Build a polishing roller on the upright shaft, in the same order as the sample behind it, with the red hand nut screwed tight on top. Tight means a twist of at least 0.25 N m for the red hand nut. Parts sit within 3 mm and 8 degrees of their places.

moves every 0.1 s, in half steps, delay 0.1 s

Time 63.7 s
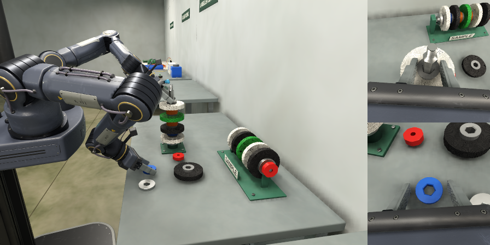C519 R469617448567566535546500411070e474532382 L489562497575566492489500401042e406499565

hold
R500498500500500500460
R500498500500500498460e503496506
R498500500500500498490
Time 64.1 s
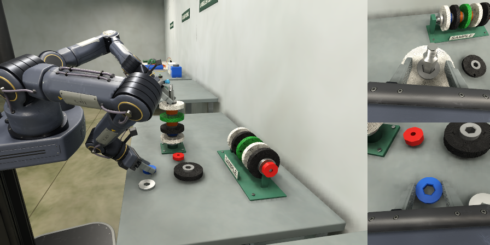C519 R469617448567566535546500411050e474532382 L489562497575566492489500401062e406499565

R498500500500500500490
R498486500500500500490 L488492502
R500460502500500500500 L469480506
R503432510 L449472518500498500497
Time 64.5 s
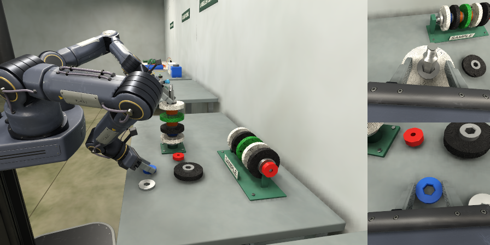C519 R469616448567565535546500411050e474531383 L489562497575566492489500401062e406498565

R507412523 L439468538500494500500e436468526
R512404534 L440472557500486500500
R515402542e492394527 L448482572500476498500
R518404545 L459490583500470498500
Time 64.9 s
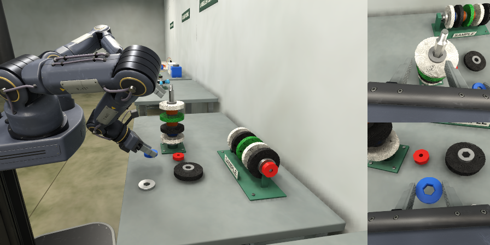C519 R471599452567566535546500411050e474515385 L477556505575566496494500400060e393491570

R518404547 L463496594500466500500
R518406547 L467498599500466500500
R520406545 L469498597500468498500e442492513
R520406545 L473498585500472498500e450496512
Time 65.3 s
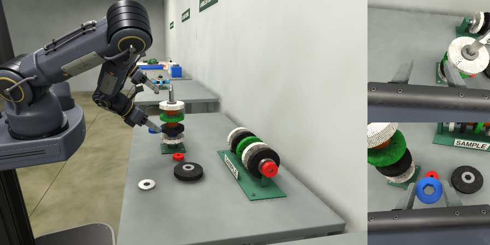C519 R475578462567566535546500411050e469492390 L469555524575565513518500402059e380487573

R518408547 L478498564500478500500e465496506
R518406547 L485498540502486500500
R518406545 L494498517
R520408547
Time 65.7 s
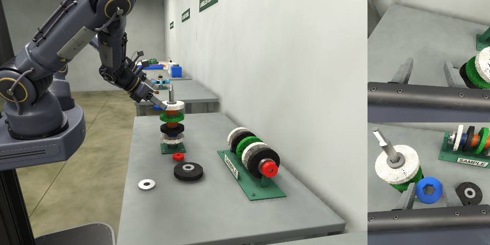C519 R480558472567566535546500411050e458474391 L465555539572565526534500406059e371486574

R521414553
R521430555500494500500e489486511 L498500498
R518452549500482500500
R513474542500472498500
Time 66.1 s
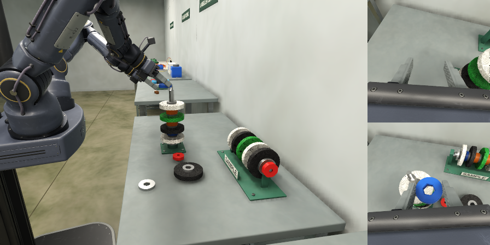C519 R484540484566566536548500412050e452466394 L465555540572564526534500406059e371486574

R509486538502466498500
R509498536502464500500
R508504533500464500500
R506508531500466500500
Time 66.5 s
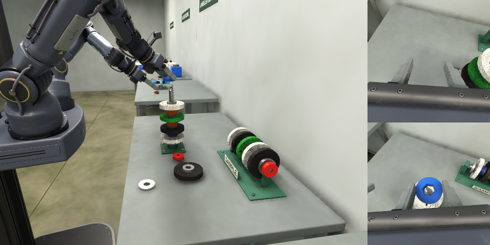C519 R487537493556565551567500426050e453467391 L465555540572564526534500406059e371486574

R503508525500474500500
R502506514500484500500
hold
hold
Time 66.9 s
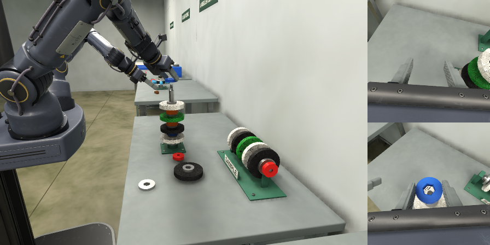C519 R489538499545566560580500440050e456471391 L465555540572564526534500406059e371486574

hold
R498498498
hold
R499498496
hold
L498498498
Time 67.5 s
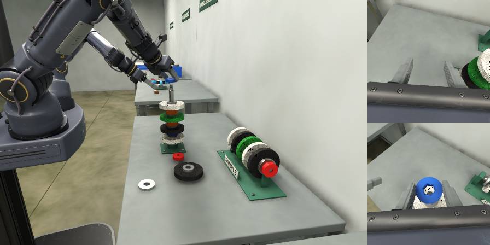C519 R489538499545566560580500440050e456471391 L465555540572564526534500406059e371486574

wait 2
R498514498
R498530498
R498536500e524526505
R498536498
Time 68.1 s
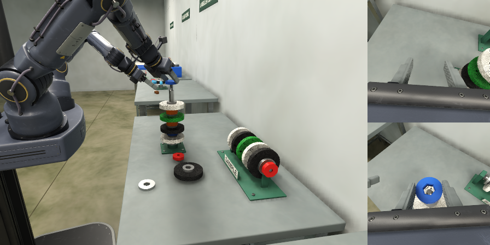C519 R489542499545566560580500440050e457473391 L465555540572564526534500406059e371486574

R498536498
R496538497
R496546497
R498552498
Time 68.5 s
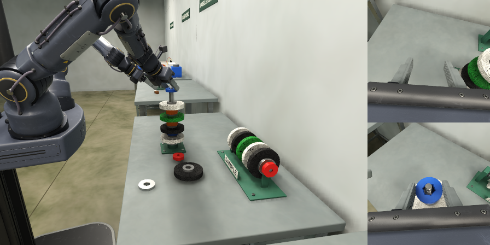C519 R488550499545566560580500440050e462478392 L465555540572564526534500406059e371486574

R498544498
R498530500
R498514500
hold
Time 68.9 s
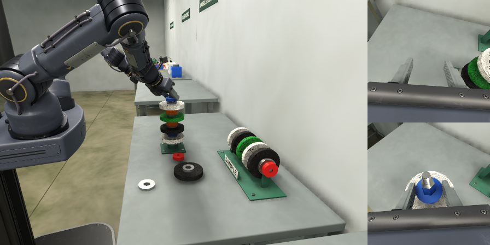C519 R488559499545566561580500440050e467486393 L465555540572564526534500406059e371486574

hold
R498498498500500500521
hold
hold
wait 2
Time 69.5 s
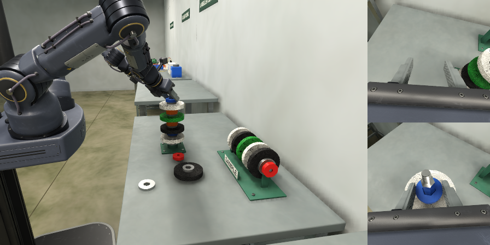C519 R488560499545566560580500440055e467486393 L465555540572564526534500406059e371486574

hold
hold
hold
R492492487
R480480467
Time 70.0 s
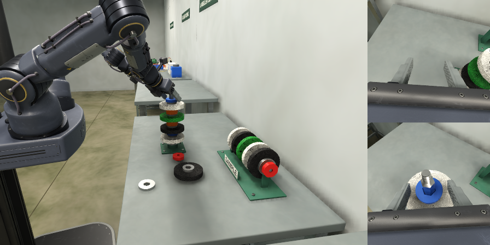C519 R488560498545566560580500440071e467486393 L465555540572564526534500406059e371486574

R478476441500506500492
R485482413500512500500
R503500400500520498500e471492428
R524520394500528498500
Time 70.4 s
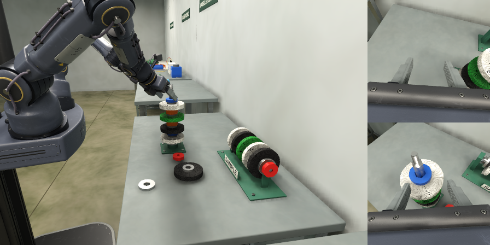C519 R485556484549566558576500436071e461480384 L465555540572564526534500406059e371486574

R537540402500532500500
R540554408500530500500
R539566418500530500500
R538572426500532500500
